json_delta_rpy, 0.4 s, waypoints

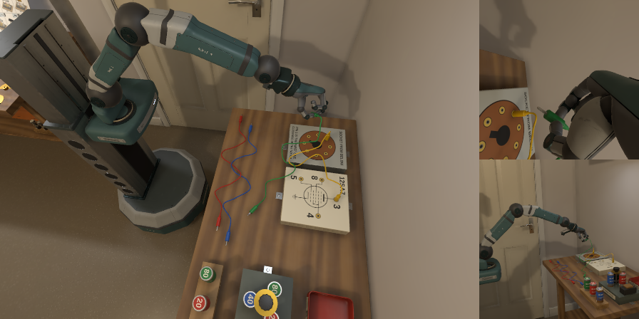R 804 -11 950, 40 -39 -83, 84 52 15, 0, tips 18 34 106, 19 54 109, 7 44 63. Base. Camera 675 -560 1556, -13 50 -85, 98 17 -5

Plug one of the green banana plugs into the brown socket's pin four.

{"arm": {"position": {"x": 75.1, "y": -32.7, "z": -32.8}, "rotation": {"roll": -13.1, "pitch": -6.0, "yaw": 6.6}, "thumb": {"thumb_x": 1.0, "thumb_y": 16.0, "thumb_z": -9.0}, "index": {"index_x": 5.0, "index_y": -21.0, "index_z": -17.0}, "middle": {"middle_x": 0.0, "middle_y": 0.1, "middle_z": 0.0}}, "base": {"forward": 0.1, "left": 0.0, "turn_left": 0.0}}
